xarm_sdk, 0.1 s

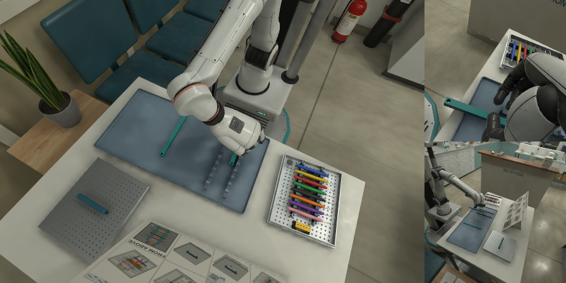R 479 87 46, -29 -2 -96, -3 100 -2, 6, tips 25 47 154, 25 87 157, 9 62 105, -14 57 94, -31 56 84. Base. Camera 853 142 682, -43 -18 -88, -45 89 4
arm.set_servo_cartesian([478.7, 87.4, 46.2, -179.1, -16.7, -178.4])
arm.set_gripper_position(36)
arm.move_thumb(24.5, 47.3, 154.2)
arm.move_index(25.1, 86.9, 156.8)
arm.move_middle(8.9, 61.7, 105.2)
arm.move_ring(-13.9, 57.0, 93.8)
arm.move_little(-30.7, 55.6, 84.3)
base.move(0.0, 0.0, 0.0)

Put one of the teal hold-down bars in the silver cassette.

arm.set_servo_cartesian([481.5, 87.5, 45.0, -179.1, -16.1, -178.5])
arm.set_gripper_position(33)
arm.move_thumb(24.5, 47.4, 154.2)
arm.move_index(25.0, 86.6, 156.3)
arm.move_middle(8.8, 62.1, 105.4)
arm.move_ring(-14.0, 56.9, 93.2)
arm.move_little(-30.4, 55.5, 84.4)
base.move(-0.1, 0.0, 0.0)
